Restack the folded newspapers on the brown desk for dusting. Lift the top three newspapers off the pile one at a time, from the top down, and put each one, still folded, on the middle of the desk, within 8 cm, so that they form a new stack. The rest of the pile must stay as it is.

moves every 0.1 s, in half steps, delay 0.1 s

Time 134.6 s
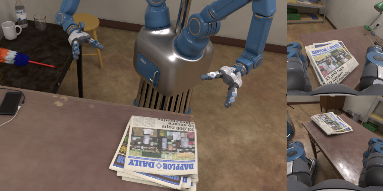C542 R453701542564528429428490431114t500428616i515570617m485570617e452626617 L591683467429531436429463561115t500572616i515429617m485429617e614590509

hold
Re497506514
R500500500e494518533
Re491528544
Re492530546 L501498502
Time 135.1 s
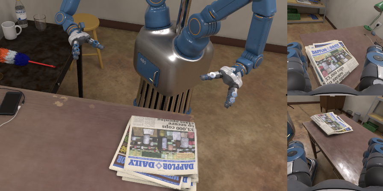C542 R453701542564528429428490431114t500428616i515570617m485570617e451628620 L591683467429531436429463561115t500572616i515429617m485429617e614590509

Re494532545
Re495536547
Re495538539
Re497540538
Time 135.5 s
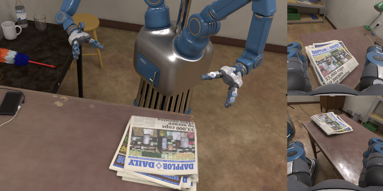C542 R453701542564528429428490431114t500428616i515570617m485570617e449635630 L591683467429531436429463561115t500572616i515429617m485429617e614590509

Re497544536
R502498499t500501500i500497500m500497500e500542536 L505500497
R514498493496502508500t500508500i500492500m500492500e502520525 L525500480
R527500482492504517500t500512500i500488500m500488500e505500518 L548500460
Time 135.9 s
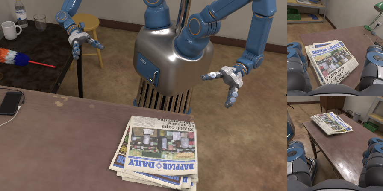C542 R453701541564528428428489432114t500429616i515569618m485569618e449644638 L592683466429531436429463561115t500572616i515429617m485429617e614590509

R540500473492506524500t500511499i500489499m500489499 L560500450
R548500468491508530500t500510499i500490499m500490499 L560500450
R551500468492506534500t500511500i500489500m500489500 L560498453
R553500467492506534500t500512500i500488500m500488500 L560498453
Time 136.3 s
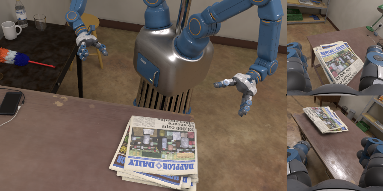C542 R462701535554536424429470436090t500442616i515555617m485555617e450643641 L604683455429531437430463561115t500572616i515429617m485429617e616594506

R554502466494506533500t500512500i500488500m500488500 L559500451
R554504466495504535500t500511500i500488500m500488500 L559500451
R556506465497504536500t500512500i500488500m500488500 L559500451
R558506464497504536500t500512500i500488500m500488500 L560500450
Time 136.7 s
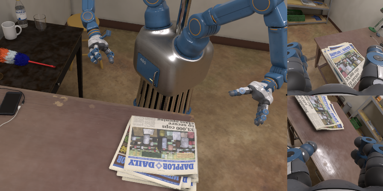C542 R474702527540545420438450440064t500455616i515542618m485542618e450640639 L617683444429531437430463561115t500572616i515429617m485429617e620599501

R559506463500502536500t500512500i500488500m500488500 L560500450
R559508463502502535500t500503499i500498499m500498499 L555500456
R562510463503502534500t500509497i500492498m500492498 L533500473
R565512464505500535500t500505500i500496500m500496500 L512500492
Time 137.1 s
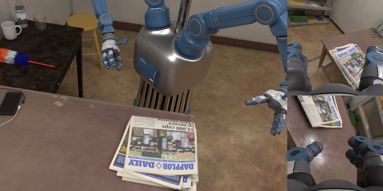C542 R487704519526554420452435441044t500466616i515533617m485533617e449634626 L629683434429531437430463561115t500572616i515429617m485429617e624607496

R568514461507498536500t500507498i500495499m500495499
R572516461509498535500t500499501i500500501m500500501
R577520460509498535500t500502500i500497500m500497500
R581526460511496534500t500508497i500493498m500493498
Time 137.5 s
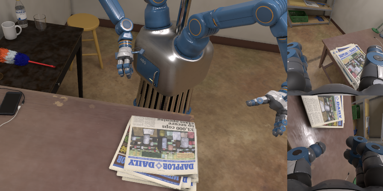C542 R503707510512563423471428437035t500471615i515529617m485529617e455624599 L630683434429531436429463561115t500572616i515429617m485429617e625608496

R587532461511496531500t500501500i500499500m500499500 L500498500
R590536461512496528500t500498501
R590540466513496523500e590514386
R590544473511496517500
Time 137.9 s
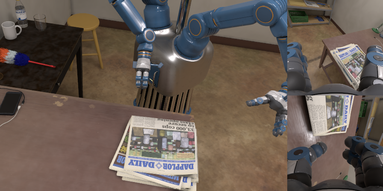C542 R524716500498571430491430429032t500472615i515527617m485527617e476622563 L630683434429531436429463560115t500572616i515429617m485429617e625608496

R583550480506498508500
R570554486502498503500
R558556493
R547560498500500500500
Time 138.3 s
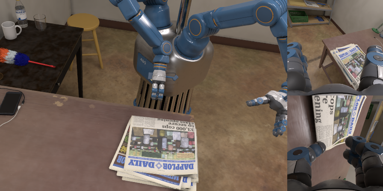C542 R538726497496573432496432427034t500471616i515527617m485527617e487630550 L630683434429531436429463560115t500572616i515429617m485429617e625608496

R539564500e525568466
R531560503
R519536504
hold
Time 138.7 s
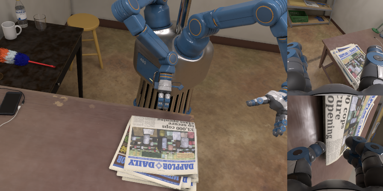C542 R546740497496573432495432427034t500471616i515527617m485527617e495645542 L630683434429531436429463560115t500572616i515429617m485429617e625608496

R501500502
hold
R500504500
R505522497497502499500
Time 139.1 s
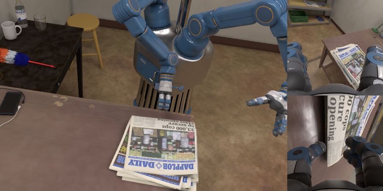C542 R546740497496573432495432427034t500471616i515527617m485527617e495645542 L630683434429531436429463561115t500572616i515429617m485429617e625608496

R509542492496502501500
R505548487491502501500
R501544480487502502500
R498532475484500501500
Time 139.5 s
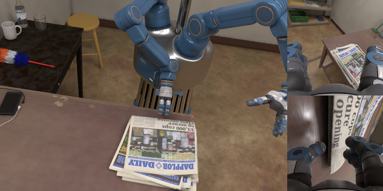C542 R548749495494570429494428430034t500471616i515527617m485527617e498653540 L630683434429531436429463561115t500572616i515429617m485429617e625608496

R497520471484500501500
R497508466484500501500
R498500468486500500500t500502500i500498500m500498500
R499494474490500499500t500504500i500496500m500496500e497516502
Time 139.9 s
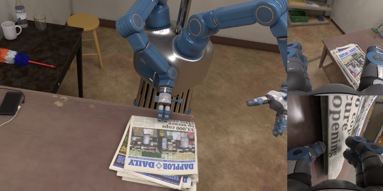C542 R547752488493561421495421439034t500471616i515527617m485527617e500661539 L630683434429531436429463561115t500572616i515429617m485429617e625608496

R499490481493500500500t500504500e498506501
R498490487t500504500i500496500m500496500e500498500
R499492491t500505500i500496500m500496500
R500490493i500496500m500496500
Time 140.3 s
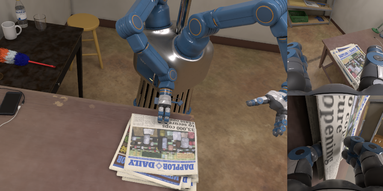C542 R547751484493557418495418443025t500475616i515523617m485523617e500662539 L630683434429531436429463561115t500572616i515429617m485429617e625608496

R498488494t500505500i500496500m500496500
R499490496t500505500i500495500m500495500
R501492497t500505500i500495500m500495500
R502490499t500505500i500495500m500495500
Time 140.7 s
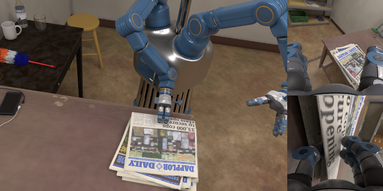C542 R546749483494557418495418443017t500480616i515519617m485519617e499660539 L630683434429531436429463561115t500572616i515429617m485429617e625608496

R501488497t500505500i500495500m500495500
R501486497t500505500i500494501m500494501
R499482496t500506500i500493503m500493503
R500464493496500501500t500506499i500493501m500492501
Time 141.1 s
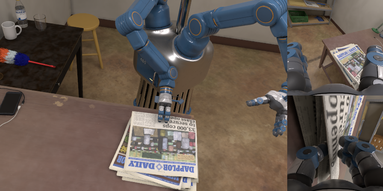C542 R546746482494557418495418443007t500485616i515515619m485515619e499658539 L630683434429531436429463561115t500572616i515429617m485429617e625608496

R499444488494500502500t500507499i500492499m500492499
R498422482491500501500t500507499i500492497m500492497
R498408475488500501500t500503498i500497499m500493497e488442511
R499402469488500501500t500506496i500495498m500495498e492440513
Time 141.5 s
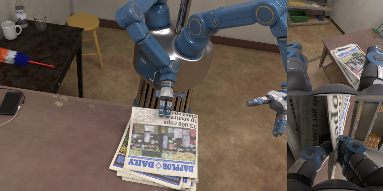C542 R546732479493552415496415448002t500486618i515511621m485511621e498650540 L630683434429531436429463561115t500572616i515429617m485429617e625608496

R498402465488500501500t500509495i500492497m500493497e493440514
R498404458488500501500t500511494i500490496m500491496e496444515
R496406452487500502500t500511494
R496410447487500502500
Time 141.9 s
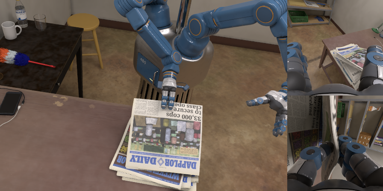C542 R545711470493545411496411455000t500487617i514510621m485510621e497637543 L630683434429531436429463561115t500572616i515429617m485429617e625608496

R496416447488500501500
R499448467493500500500
R501482490
hold
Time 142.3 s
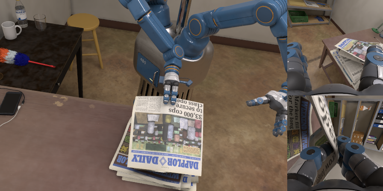C542 R545697462493539408497408461000t500488617i514509620m485509620e498628545 L630683434429531436429463561115t500572616i515429617m485429617e625608496

R498500501
hold
hold
hold
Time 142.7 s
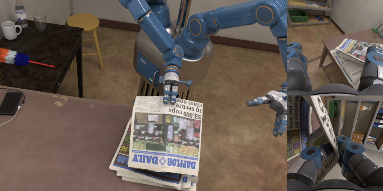C542 R545697462493539408497408461000t500488617i514509620m485509620e498628545 L630683434429531436429463561115t500572616i515429617m485429617e625608496

hold
hold
R496498498
R477498487
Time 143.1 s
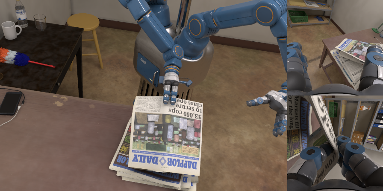C542 R545697462493539408497408461000t500488617i514509620m485509620e498628545 L630683434429531436429463561115t500572616i515429617m485429617e625608496

R452496472497500499500e471508510
R429494459e460510515
R413494453e457508519
R407492452497498499500e457510519
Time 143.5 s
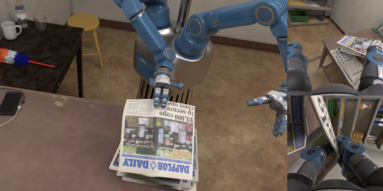C542 R530697453493539408497408462000t500488617i514509620m485509620e491630548 L630683434429531436429463561115t500572616i515429617m485429617e625608496

R405492453e461514517
R403492457e465514516
R403494457498500501500e468520514
R403494459496500501500
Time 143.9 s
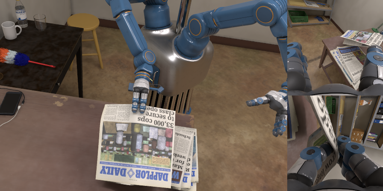C542 R509695443493538408497407463000t500488617i514509620m485509620e483633551 L630683434429531436429463561115t500572616i515429617m485429617e625608496

R401494463
R398496467
R398496470
R398496474498498501500
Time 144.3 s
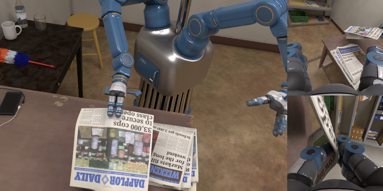C542 R489695436493537407497407464000t500488617i514509620m485509620e479637553 L630683434429531436429463561115t500572616i515429617m485429617e625608496

R397496480
R395496487
R394496497
R395496508497500499500
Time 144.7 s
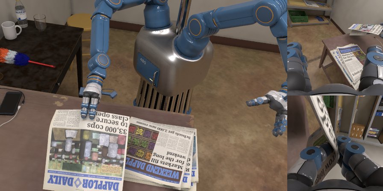C542 R466694432494536407498407464000t500488617i514509620m485509620e474645555 L630683434429531436429463561115t500572616i515429617m485429617e625608496

R398498520
R408502543
R419508559500500500500
R435530568503500501500
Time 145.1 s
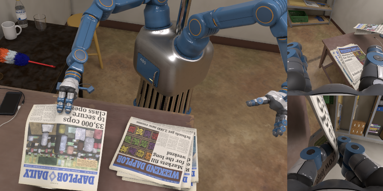C542 R443695441494536407498407464000t500488617i514509620m485509620e465654564 L630683434429531436429463561115t500572616i515429617m485429617e625608496

R449554568504500499500
R458570562506500498500
R463578559507500500500
R473580557510500501500
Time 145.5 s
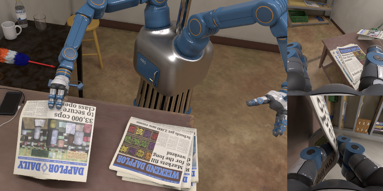C542 R433707454494540409497408460000t500488617i514509620m485509620e458659572 L630683434429531436429463561115t500572616i515429617m485429617e625608496

R486578558512500499500
R499578559513500498500
R504576560514500500500
R508576555516500499500
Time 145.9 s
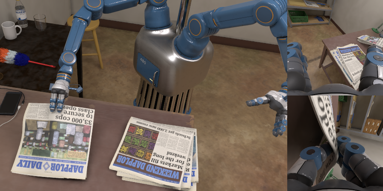C542 R431725466494548413497412452000t500488617i514509620m485509620e454665580 L630683434429531436429463561115t500572616i515429617m485429617e625608496

R508576548516500499500
R507572539516500499500
R503564529516500499500
R501560523514500500500
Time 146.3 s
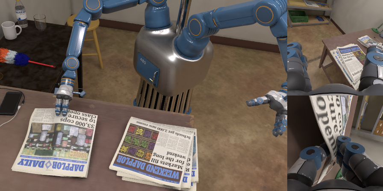C542 R432741476495558419496418442000t500486618i514510620m485509620e453668584 L630683434429531436429463561115t500572616i515429617m485429617e625608496

R502560521514500500500
R502562518518500498500
R502558513519500499500
R502536506
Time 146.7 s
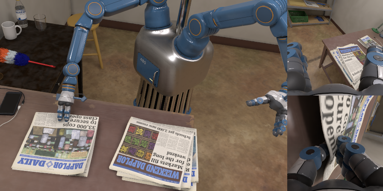C542 R433754480495567426495425433001t500485618i515509620m484510620e455672580 L630683434429531436429463561115t500572616i515429617m485429617e625608496

R501512502506500501500
hold
R500500500502500499500
R500500500
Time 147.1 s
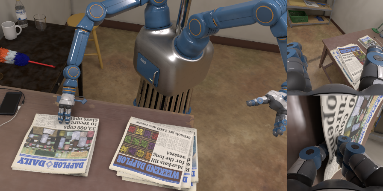C542 R433757481495569428496428431003t500485619i515509620m484510621e457672577 L630683434429531436429463561115t500572616i515429617m485429617e625608496

hold
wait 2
R500504500
R500508500
R500510500
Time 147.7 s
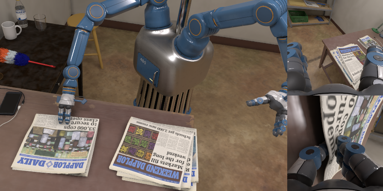C542 R433758480495569428496428431003t500485619i515509620m484510621e457673577 L630683434429531436429463561115t500572616i515429617m485429617e625608496

R500500500
hold
hold
hold
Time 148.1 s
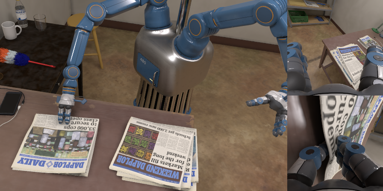C542 R433757480495569428496428431003t500485619i515509620m484510621e457673577 L630683434429531436429463561115t500572616i515429617m485429617e625608496

hold
hold
hold
R501496497t500512493m501492496
R501492494t500509495i500495498m501494498
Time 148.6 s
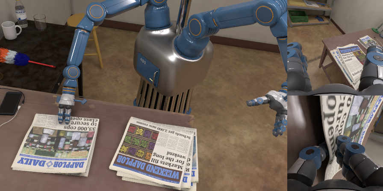C542 R433757480495569428496428431003t500485619i515509620m484510621e457673577 L630683434429531436429463561115t500572616i515429617m485429617e625608496

R501490494t500500497i500505498m501504498
R500490500t500502497i500503498m501502498
R501492512t500496497i500509496m501508496
R500492524t500499498i500508498m501506498
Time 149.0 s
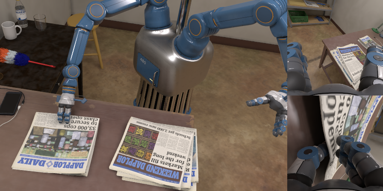C542 R433756480495569428495428431005t500485617i515511619m484512619e457671577 L630683434429531436429463561115t500572616i515429617m485429617e625608496

R502494535t500493498i500511497m500512497
R501492545t500497499i500503500m500504499
R503486544t500493500i500506500m500506500
R506476537t500495501i500504501
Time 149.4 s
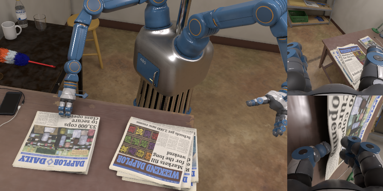C542 R433754488495569428495428431017t500480615i515519616m485520616e453667583 L630683434429531436429463561115t500572616i515429617m485429617e625608496

R527452518504498499500t500490501i500509501m500509501
R550430503509498499500t500496501i500504501m500504501
R566426494512500499500t500493500i500508500m500508500
R576436495513500498500t500498500i500503500m500503500
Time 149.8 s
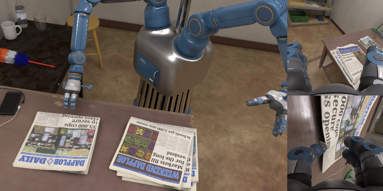C542 R441743492496572431496431428030t500473616i515525617m485525617e452652585 L630683434429531436429463561115t500572616i515429617m485429617e625608496

R590460495516500499500t500493500i500508500m500508500
R602484494519502499500t500498500i500503500m500503500
R608496492519502499500t500493500i500507500m500507500
R609500494518504498500t500498500i500503500m500502500
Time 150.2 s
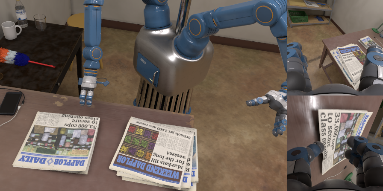C542 R461735490496580440494440420040t500468616i515531617m485531617e464632572 L630683434429531436429463560115t500572616i515429617m485429617e625608496

R609500497518504498500t500493500i500507500m500507500
R610500498519504499500t500498500i500502500m500502500
R610500496519506499500t500493500i500507500m500507500
R610500496519506499500t500498500i500502500m500502500
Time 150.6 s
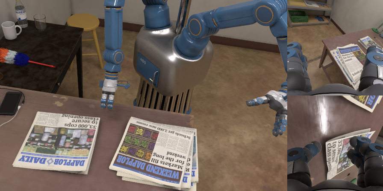C542 R485736489496587451491451413050t500463616i515536617m485536617e485622556 L630683434429531436429463560115t500572616i515429617m485429617e625608496

R610502496518506498500t500493500i500507500m500507500
R611502493516506499500t500498500i500502500m500502500
R609502489518506498500t500493500i500507500m500507500
R609502487518506498500t500498500i500502500m500502500
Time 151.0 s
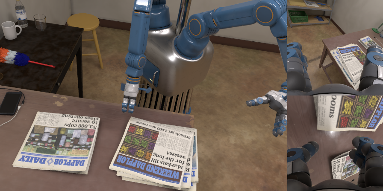C542 R509736488495593463486463408059t500458616i515540617m485540617e514618545 L630683434429531436429463560115t500572616i515429617m485429617e625608496

R604504483516504499500t500493500i500507500m500507500
R595508480516504499500t500489500i500511500m500511500
R582518479515504497500t500484500i500516500m500516500e600548498
R572528478512504497500t500486500i500514500m500514500
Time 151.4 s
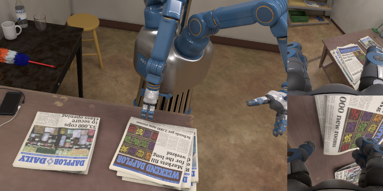C542 R531738483495597476482475405076t500450616i515548618m485548618e543622542 L630683434429531436429463560115t500572616i515429617m485429617e625608496

R565536475511504498500
R556538476511502498500
R534524487
hold
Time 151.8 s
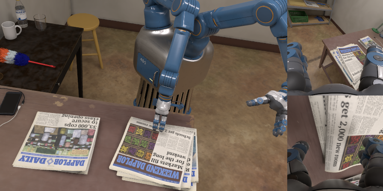C542 R544745478497599484479484404098t500439616i515559618m485559618e557636541 L630683434429531436429463560115t500572616i515429617m485429617e625608496

hold
hold
R502510489500508500500t500497500i500504500m500504500
R503522483500516500500t500500499i500501500m500501500
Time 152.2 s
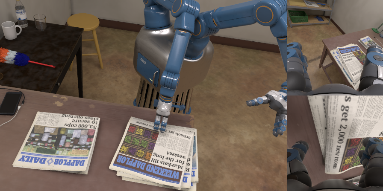C542 R544745478497599484478484404099t500438616i515560618m485560618e557637541 L630683434429531436429463561115t500572616i515429617m485429617e625608496

R503532491503510501500t500501500e492532491
R502534499506504498500i500498500m500498500e478530486
R499536503508500497500t500504500i500496500m500496500
R499536503509500496500t500505500
